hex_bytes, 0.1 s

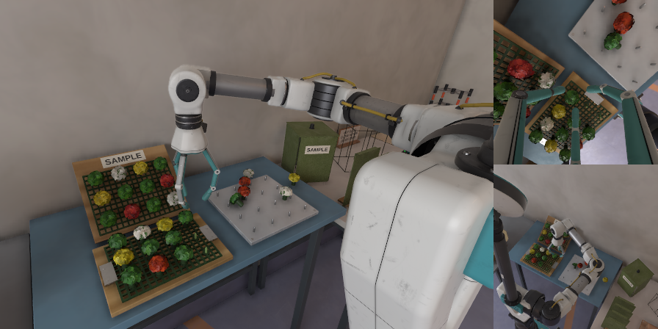R -121 430 607, 0 100 0, 72 0 -69, 51, tips 0 -32 199, 28 16 200, -28 15 199. Base. Camera 1345, 3 47 88, 100 -6 0

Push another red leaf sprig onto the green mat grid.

8DF8037FE8017FE736B48800800800800800800800800800800800800
